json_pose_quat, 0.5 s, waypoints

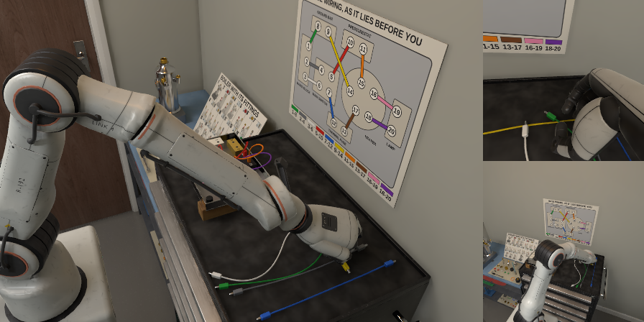R 698 -156 20, 25 34 -91, 85 -53 3, 9, tips 24 45 155, 25 88 157, 9 62 105, -14 57 94, -31 55 84. Base. Camera 238 -651 740, 34 72 -60, 91 -42 0
{"arm": {"position": [0.698, -0.156, 0.020], "rotation": [0.091, -0.851, -0.478, -0.196], "gripper": 0.009, "thumb": [0.024, 0.045, 0.155], "index": [0.025, 0.088, 0.157], "middle": [0.009, 0.062, 0.105], "ring": [-0.014, 0.057, 0.094], "little": [-0.031, 0.055, 0.084]}, "base": [0.000, 0.000, 0.000]}

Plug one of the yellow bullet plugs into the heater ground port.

{"arm": {"position": [0.715, -0.139, 0.002], "gripper": 0.005, "thumb": [0.024, 0.047, 0.155], "index": [0.025, 0.084, 0.156], "ring": [-0.014, 0.058, 0.094], "little": [-0.029, 0.055, 0.084]}}
